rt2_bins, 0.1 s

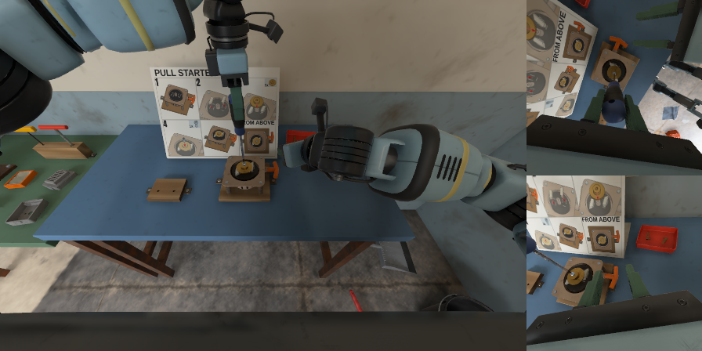R 563 -72 156, 74 28 -62, 35 -94 0, 40. L 573 56 266, 0 -1 -100, -98 -17 0, 33. Base. Head 0 50. Camera 203 0 473, 64 0 -76, 0 -100 0

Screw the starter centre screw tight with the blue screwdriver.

0 128 128 128 128 128 128 162 128 128 126 128 128 128 200 128 128 128 128 128
